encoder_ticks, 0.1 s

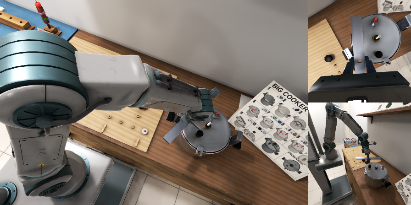R joints 38 16 -12 114 19 37 -39, 408 -347 1026, 27 -10 -96, -40 -91 -2, 32. Torso joints 532. Base. Camera 100 -247 1626, 46 7 -88, 36 -93 11
2485,2235,1916,3345,2262,2464,1604,32,532,0,0,2048

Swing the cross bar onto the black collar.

2446,2257,1871,3300,2230,2471,1745,0,532,0,0,2048
